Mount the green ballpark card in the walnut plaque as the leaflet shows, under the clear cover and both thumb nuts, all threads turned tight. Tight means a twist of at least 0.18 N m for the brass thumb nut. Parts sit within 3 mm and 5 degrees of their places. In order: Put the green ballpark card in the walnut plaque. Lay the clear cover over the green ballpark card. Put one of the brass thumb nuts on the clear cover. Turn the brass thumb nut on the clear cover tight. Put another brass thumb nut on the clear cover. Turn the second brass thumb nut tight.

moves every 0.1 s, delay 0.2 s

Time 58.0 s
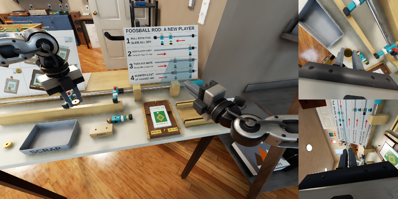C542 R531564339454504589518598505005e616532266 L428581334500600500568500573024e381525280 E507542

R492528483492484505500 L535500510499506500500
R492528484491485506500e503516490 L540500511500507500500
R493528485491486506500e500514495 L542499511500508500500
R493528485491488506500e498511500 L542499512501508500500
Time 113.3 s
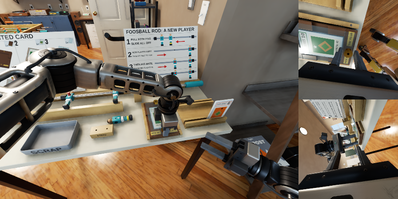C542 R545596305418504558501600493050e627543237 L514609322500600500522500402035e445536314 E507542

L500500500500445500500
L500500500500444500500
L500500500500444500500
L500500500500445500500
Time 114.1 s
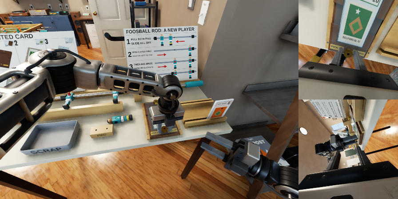C542 R545596305418504558501600493050e627543236 L514609322500600500595500531035e444537314 E507542

L500500500500445500500
L500500500500448500500e500499500
L500500499500468500500
L500500499500489500500
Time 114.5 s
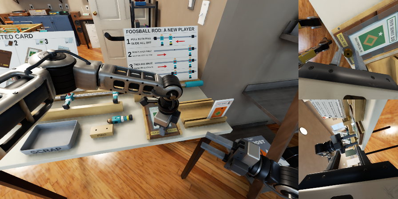C542 R545596305418504558501600494050e627543236 L514609322500600500541500591035e444537314 E507542

L500500500
L500500501499500500478
hold
hold
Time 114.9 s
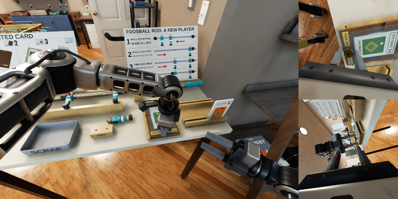C542 R545596305418504558501600494050e627543236 L514609322500600500523500597033e444537314 E507542

hold
L500500500500504500500
L500500500500523500500
L500500500500544500500
L500500500500554500500
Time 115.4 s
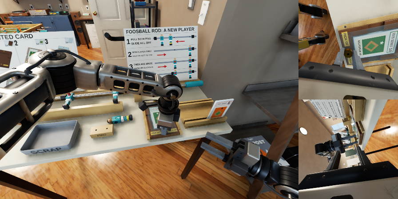C542 R545596305418504558501600493050e627543236 L514609322500600500529500596025e444537314 E507542

L500500500500555500500
L500500500501555500500
L500500500501556500500
L500500500500556500500
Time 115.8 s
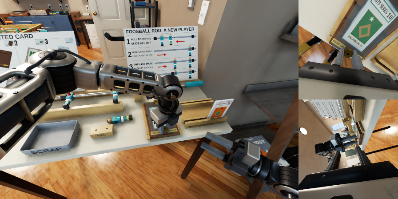C542 R545596305418504558501600493050e627543236 L514609322500600500589500546025e444537314 E507542

L500500500500556500500
L500500500500555500500
L500500500500555500500
L500500500500556500500
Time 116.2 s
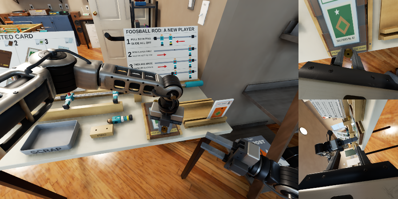C542 R545596305418504558501600494050e627543236 L514609322500600500594500465025e444537314 E507542

L500500500500556500500
L500500500500555500500
L500500500500555500500e500497500
L500500500500556500500
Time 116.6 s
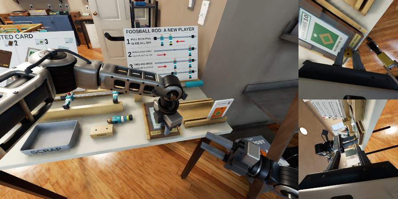C542 R545596305418504558501600494050e627543236 L514609322500600500537500407025e445537314 E507542

L500500500500556500500
L500500500500555500500
L500500500500555500500
L500500500500556500500
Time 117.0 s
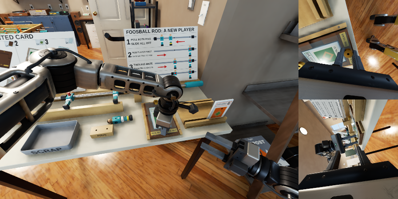C542 R545596305418504558501600494050e627543237 L514610322500600500455500410025e445536314 E507542

L500500500500556500500
L500500500500555500500
L500500500500555500500
L500500500500556500500
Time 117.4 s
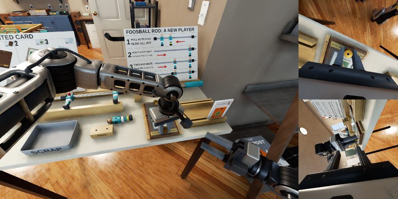C542 R545596305418504558501600493050e627543237 L514610322500600500404500473025e445536314 E507542

L500500500500556500500
L500500500500556500500
L500500500500548500510
L500500500500509500509
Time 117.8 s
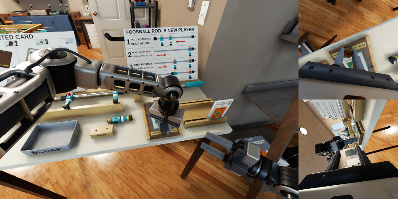C542 R545596305418504558501600494050e627543237 L514610322500600500416500554025e445536314 E507542

L500500500500467500500e500499500
L500501500500448500500
L500500500500445500500
L500500500500444500500
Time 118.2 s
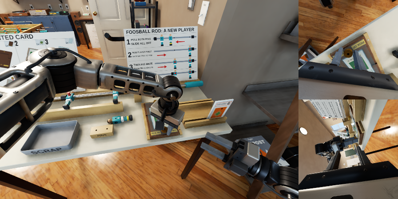C542 R545596305418504558501600494050e627543237 L514610322500600500413500549034e445536314 E507542

L500500500500444500500e499499500
L500500500500445500500
L500500500500445500500
L500500500500444500500
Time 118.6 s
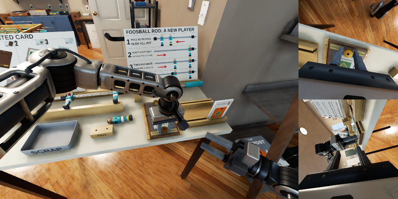C542 R545596305418504558501600493050e627543237 L514610322500600500405500468034e445536314 E507542

L500500500500444500500e499499500
L500500500500445500500
L500500500500445500500
L500500500500444500500
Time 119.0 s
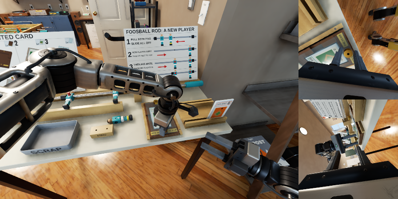C542 R545596305418504558501600493050e627543237 L514609322500600500460500408034e445536314 E507542

L500500500500444500500
L500500500500445500500e500498500
L500500500500445500500
L501500500500445500500
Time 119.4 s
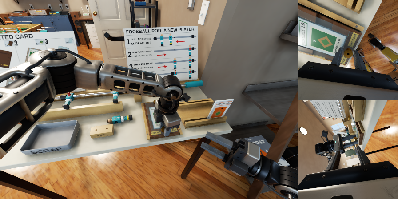C542 R545596305418504558501600494050e627543236 L514610322500600500542500409034e445537314 E507542

L500500500500444500500
L500500500500444500500
L500500500500445500500
L500500500500445500500e500498500
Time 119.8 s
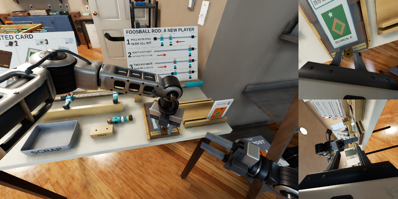C542 R545596305418504558501600494050e627543237 L514610322500600500595500470034e444537314 E507542

L500500500500445500500
L500500500500445500500
L500500500500444500500
L500500500500444500500
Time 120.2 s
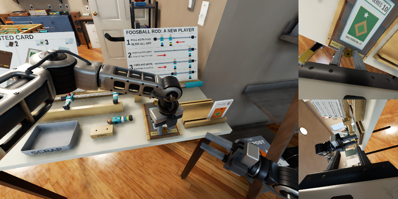C542 R545597305418504558501600494050e627544237 L514610322500600500586500550034e444537314 E507542

L500500499499448500500
L500500500499468500500
L500500500500489500500
hold
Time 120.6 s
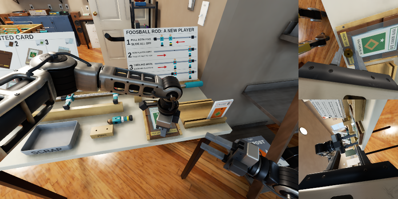C542 R545597305418504558501600493050e627544237 L514610322500600500527500596034e444538314 E507542

hold
L500500500500500500479
hold
hold
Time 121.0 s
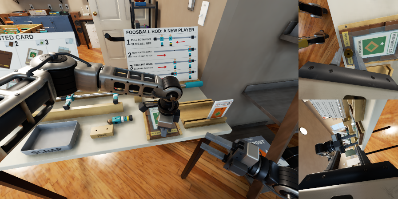C542 R545597305418504558501600494050e627544237 L514610322500600500523500597034e444539314 E507542

L500500500
L500500500500504500500
L500500500500523500500
L500500500500544500500
L500500500500554500500
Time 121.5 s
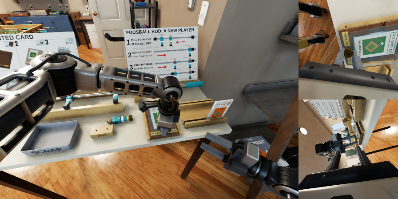C542 R545597305418504558501600494050e627544237 L514610322500600500525500597024e444539314 E507542

L500500500500556500500
L500500500500555500500
L500500500501555500500
L500500500501556500500
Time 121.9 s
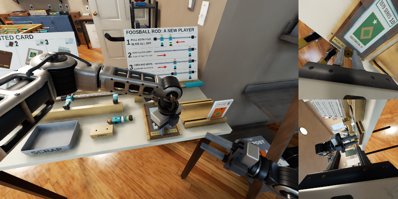C542 R545597305418504558501600494050e627544237 L514610322500600500584500555024e444538314 E507542

L500500500500556500500
L500500500500555500500
L500500500500555500500
L500500500500556500500
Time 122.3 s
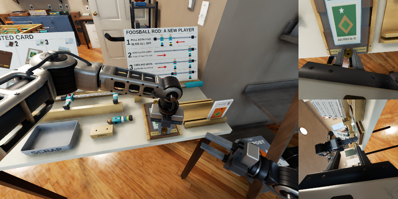C542 R545597305418504558501600494050e627544237 L514610322500600500597500475024e444538314 E507542

L500500500500556500500e501496500
L500500500500556500500
L500500500500555500500
L500500500500555500500
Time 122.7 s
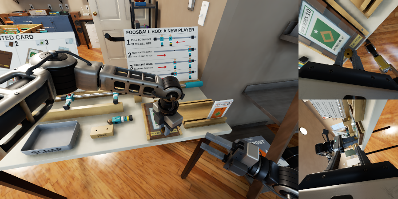C542 R545597305418504558501600493050e627544237 L514611322500600500546500411024e445537314 E507542

L500500500500556500500
L500500500500556500500
L500500500500555500500
L500501500500555500500
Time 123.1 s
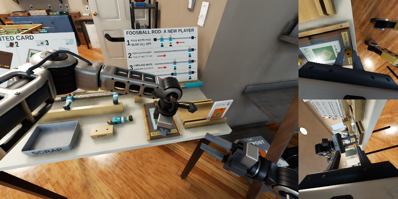C542 R545597305418504558501600493050e627544237 L514611322500600500465500406023e445537314 E507542

L500501500500556500500
L500501500500556500500
L500501500500555500500
L500501500500555500500
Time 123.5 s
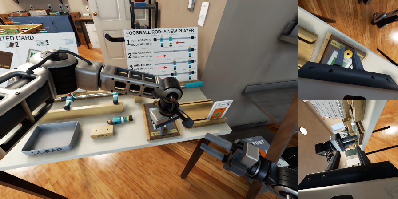C542 R545597305418504558501600494050e627544237 L514611322500600500407500463023e445537314 E507542

L500501500500556500500
L500501500500556500500
L500501500500548500511
L500501500500509500500
